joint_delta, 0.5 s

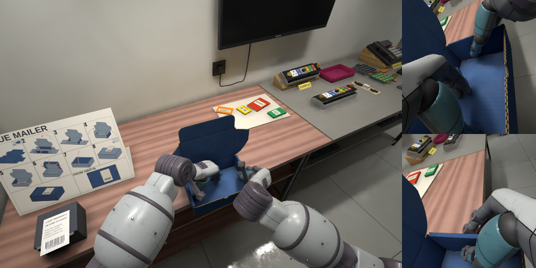R joints 31 6 -38 114 -42 -104 139, 630 -76 33, 75 5 -66, -9 -98 -18, 4, tips 20 41 151, 33 64 153, 7 68 154. L joints 63 44 -55 106 67 -59 -18, 642 82 22, 0 -1 -100, -41 91 -1, 64, tips 21 -17 152, 30 -100 154, 6 -104 154. Torso joints 466. Base. Camera 276 251 697, 67 -28 -69, -42 -91 -4

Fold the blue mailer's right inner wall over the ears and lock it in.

R509504481488475496486496t502505499i497496498m499494498 L497522520529556548429544t500525501i500478501m500480501 B500500501
